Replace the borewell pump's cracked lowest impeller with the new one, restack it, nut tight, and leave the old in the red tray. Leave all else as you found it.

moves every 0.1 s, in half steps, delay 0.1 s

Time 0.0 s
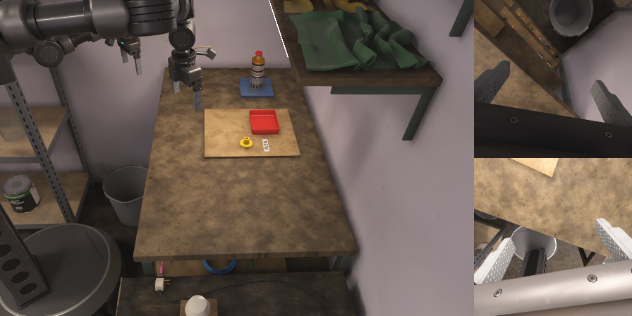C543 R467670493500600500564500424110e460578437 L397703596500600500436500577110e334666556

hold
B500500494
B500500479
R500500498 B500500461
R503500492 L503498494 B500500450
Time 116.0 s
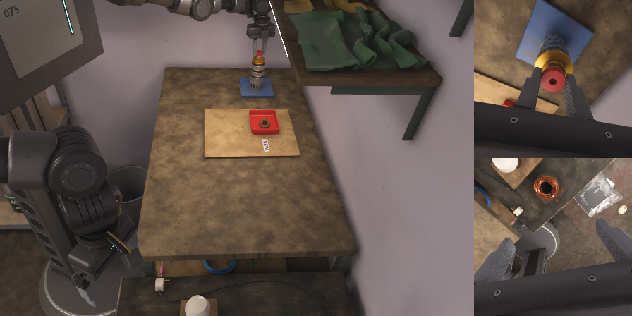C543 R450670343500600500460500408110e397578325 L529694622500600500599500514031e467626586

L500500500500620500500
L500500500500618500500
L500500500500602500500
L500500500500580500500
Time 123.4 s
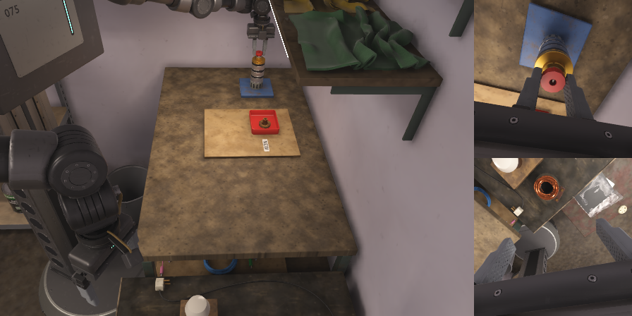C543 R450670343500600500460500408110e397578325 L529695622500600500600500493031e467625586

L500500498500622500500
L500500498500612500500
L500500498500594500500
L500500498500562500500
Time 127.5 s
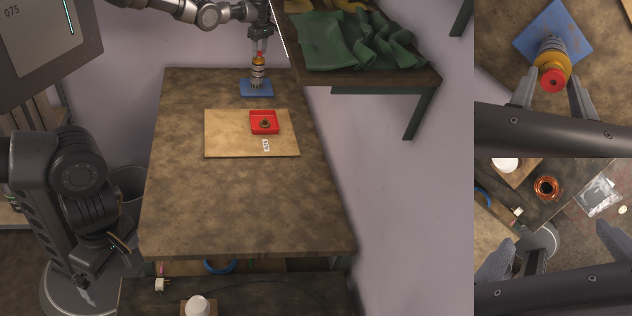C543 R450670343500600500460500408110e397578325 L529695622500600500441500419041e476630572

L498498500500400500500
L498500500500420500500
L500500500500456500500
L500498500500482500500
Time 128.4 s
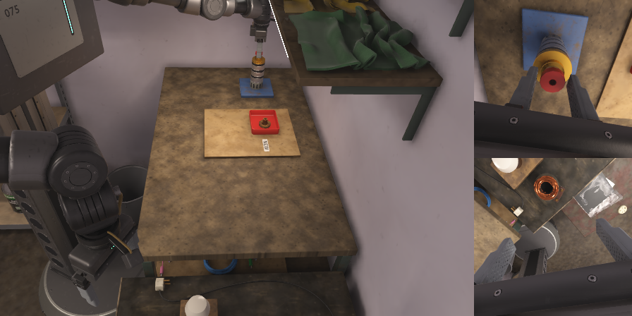C543 R450670343500600500460500408110e397578325 L529695622500600499495499400041e478623573

hold
hold
hold
L498498500500514500500
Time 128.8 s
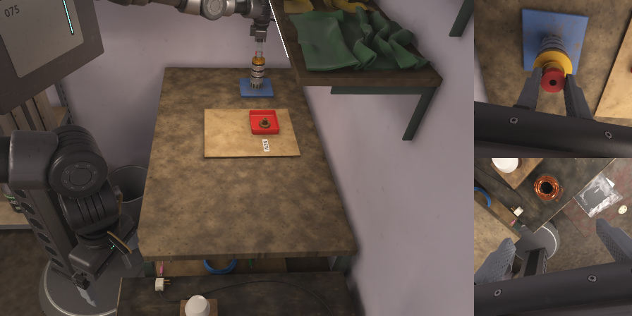C543 R450670343500600500460500408110e397578325 L529695622500600500494500400030e478623573

L498498500500542500500
L500498500500574500500e486532497
L500498500500600500500
L500498500500614500500
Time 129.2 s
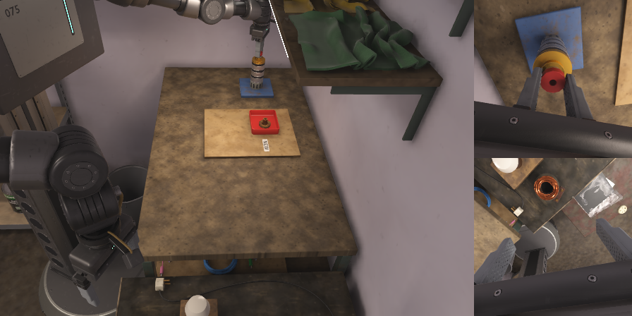C543 R450670343500600500460500408110e397578325 L529695622500600499451499413030e476629572

L500498500500622498500
L500498500500620498500
L500498500500622498500
L500498500500622498500
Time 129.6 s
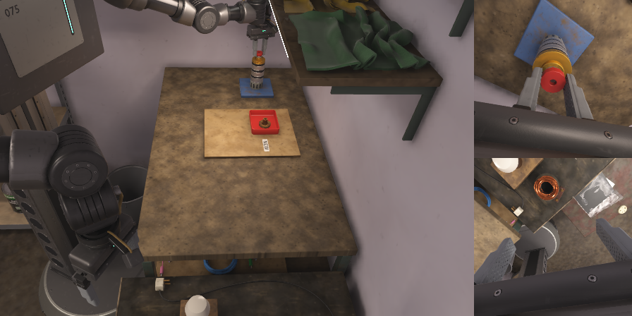C543 R450670343500600500460500408110e397578325 L529695622500600499402499480030e471636573

L500498500500620498500
L500498500500620498500
L500498500500620498500
L500498500500620498500
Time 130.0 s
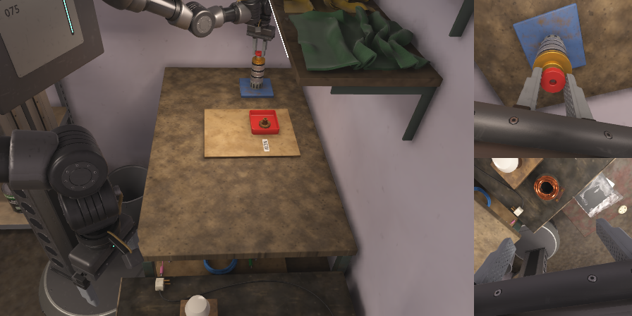C543 R450670343500600500460500408110e397578325 L529695622499600500421499561030e468639574

L500498500500620498500
L500498500498622498500
L500498500498620498500
L500498500498622500500
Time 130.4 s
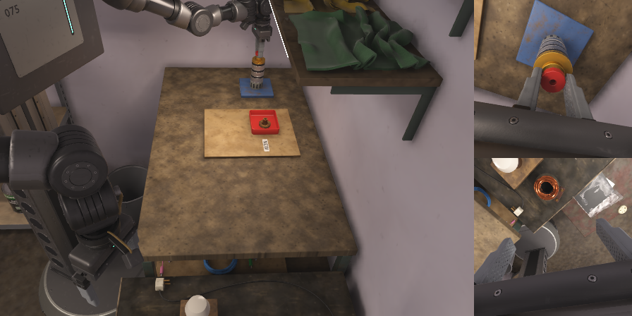C543 R450670343500600500460500408110e397578325 L529695622500600500494500600030e466639577

L500498500498620500500
L500498500498620500500
L500498500498620500500
L500498498498622500500
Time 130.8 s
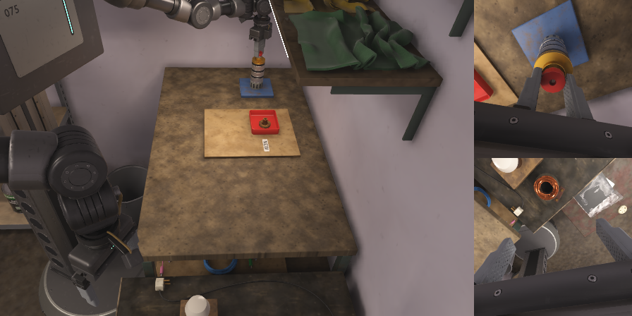C543 R450670343500600500460500408110e397578325 L529695622500600500571500571030e466632582

L500498498500622500500
L500498498500622500500
L500498498500622500500
L500498498500622500500
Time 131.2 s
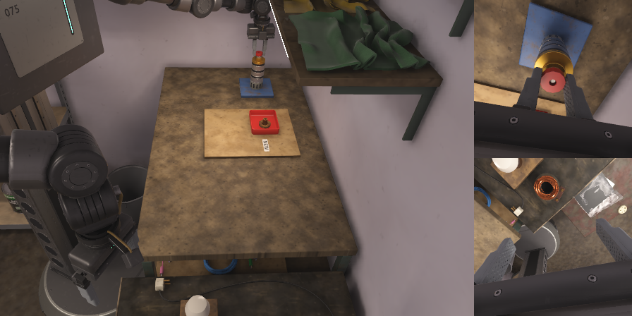C543 R450670343500600500460500408110e397578325 L529695622500600500600500493030e468624586

L500498498500622500500
L500498498500612500500
L500498498500596500500
L500498498500564500500
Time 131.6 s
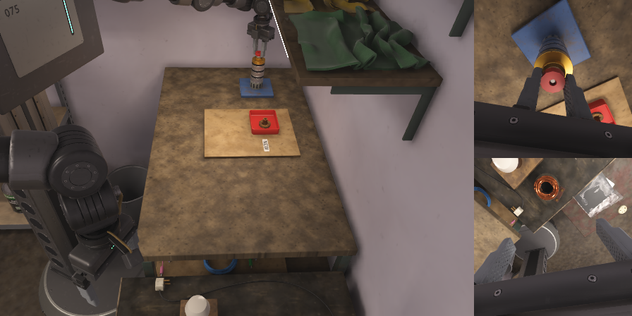C543 R450670343500600500460500408110e397578325 L529695622500600500568500427031e469620587

L500498500500534500500
hold
hold
L500498500500504500500
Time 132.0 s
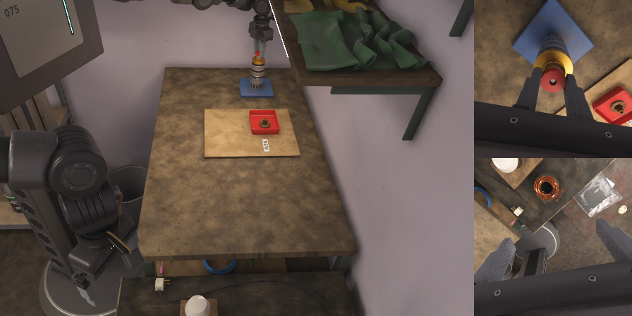C543 R450670343500600500460500408110e397578325 L529695622500600500557500418031e469619587

hold
hold
L500498500500504500539
hold
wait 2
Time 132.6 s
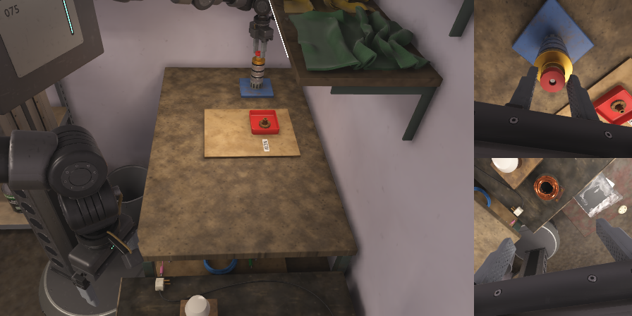C543 R450670343500600500460500408110e397578325 L529695622500600500556500417055e469619587

hold
hold
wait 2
L500498500
L500484500e498502502
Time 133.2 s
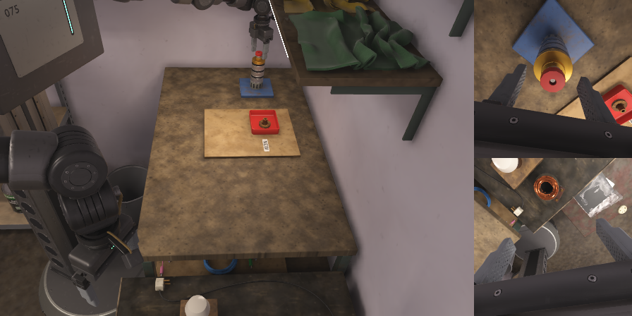C543 R450670343500600500460500408110e397578325 L529695622500600500556500417070e469619587

L500468498500498498500e493502505
L494458495507496491500e481522510
L489454493512494481500e469546509
L493460487514498477500e471578487
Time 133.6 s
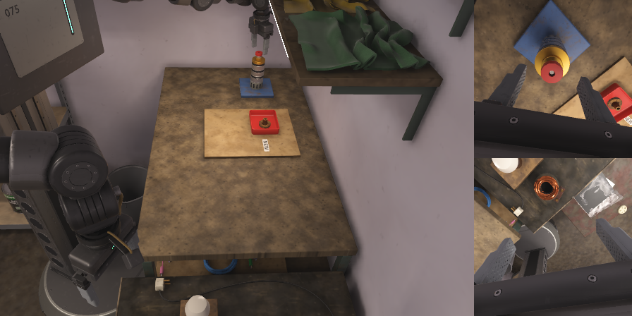C543 R450670343500600500460500408110e397578325 L528687621506600505557500418070e465624589

L491476493512496479500e483600452
L484494496512494483500e491600435
L478500498512492485500e493582437
L482498496512494485500e492566443
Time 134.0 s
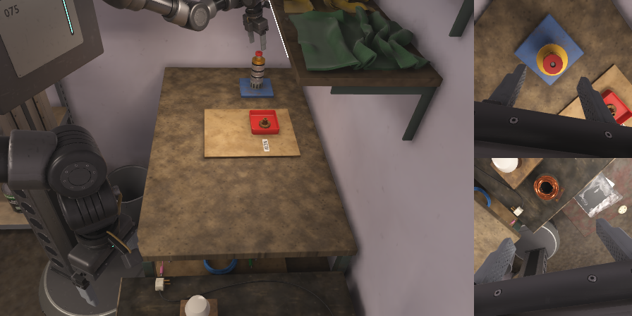C543 R450670343500600500460500408110e397578325 L526684620520597514560499420070e463642578

L485496494510494485500e491556451
L486494495512494483500e485550456
L483492492517492474500e463570452
L473486489524488460500e418596453
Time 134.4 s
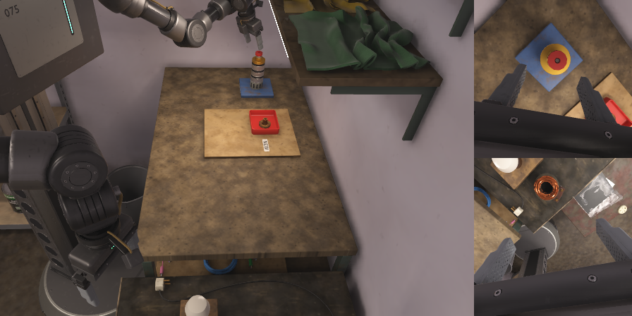C543 R450670343500600500460500408110e397578325 L523682620532592524564498423070e459654568

L469482487527488455500e376598475
L473480487522492462500e368574508
L483486490513496473500
L494494495505498486500
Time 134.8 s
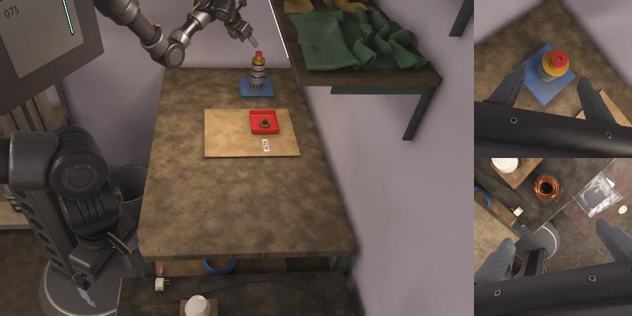C543 R450670343500600500460500408110e397578325 L517679617552576539567492427070e436669567

hold
L504502500
hold
hold
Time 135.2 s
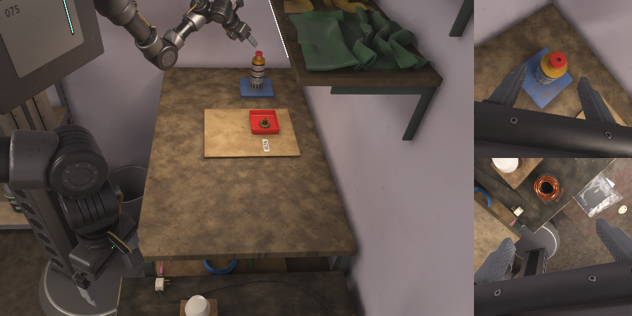C543 R451670343500600500460500408110e397578325 L518679617553575540567491427070e434670568

hold
hold
hold
hold
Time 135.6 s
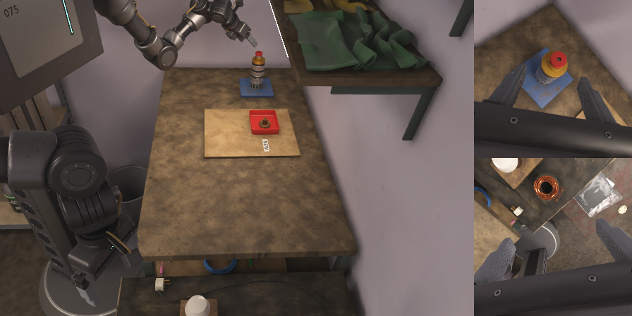C543 R450670343500600500460500408110e397578325 L517679617553575540567491427070e434670568

hold
hold
hold
hold
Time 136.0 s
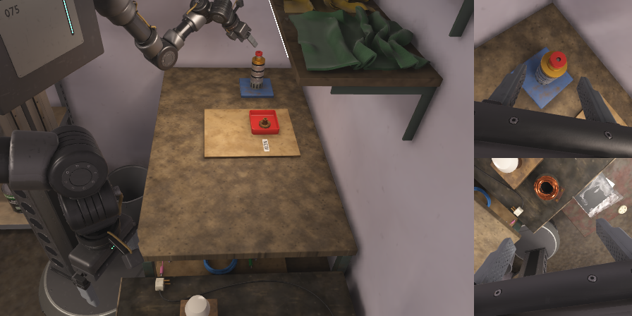C543 R450670343500600500460500408110e397578325 L518679617553575540567491427070e434670568

hold
hold
hold
hold
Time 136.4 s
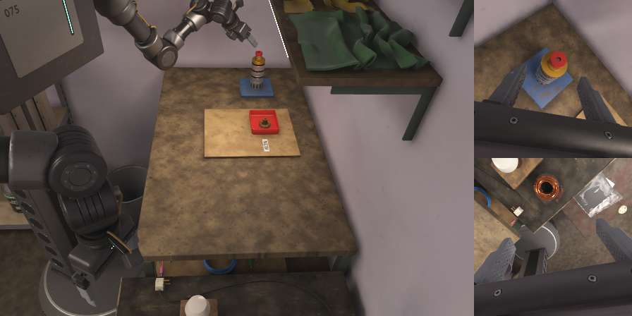C543 R450670343500600500460500408110e397578325 L518679617553575540567491427070e434670568

done
